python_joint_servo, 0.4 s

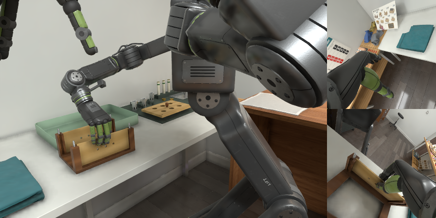R joints 71 2 -92 71 111 -80 -89, 349 88 843, -2 -3 -100, -90 44 1, 2, tips 15 38 125, 21 55 127, 5 54 125, -12 50 122, -28 50 109. L joints 103 121 -53 128 99 -100 26, 203 481 1174, -1 0 -100, -94 -34 1, 96, tips 15 12 123, 21 -106 124, 4 -106 125, -13 -107 122, -28 -104 102. Torso joints 435. Base. Camera -26 768 1192, 22 -92 -31, -97 -22 -3
right.servo_j([1.234, 0.027, -1.608, 1.232, 1.931, -1.403, -1.549])
right.gripper.move(0.002)
right.move_thumb(0.015, 0.038, 0.125)
right.move_index(0.021, 0.055, 0.127)
right.move_middle(0.005, 0.054, 0.125)
right.move_ring(-0.012, 0.050, 0.122)
right.move_little(-0.028, 0.050, 0.109)
left.servo_j([1.804, 2.114, -0.917, 2.237, 1.722, -1.742, 0.460])
left.gripper.move(0.096)
left.move_thumb(0.015, 0.012, 0.123)
left.move_index(0.021, -0.106, 0.124)
left.move_middle(0.004, -0.106, 0.125)
left.move_ring(-0.013, -0.107, 0.122)
left.move_little(-0.028, -0.104, 0.102)
torso.move(0.435)
base.move(0.000, 0.000, 0.000)

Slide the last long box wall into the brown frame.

right.servo_j([1.227, 0.024, -1.608, 1.223, 1.924, -1.401, -1.556])
right.gripper.move(0.001)
right.move_thumb(0.015, 0.041, 0.124)
right.move_index(0.021, 0.053, 0.126)
right.move_middle(0.004, 0.053, 0.125)
right.move_ring(-0.012, 0.049, 0.122)
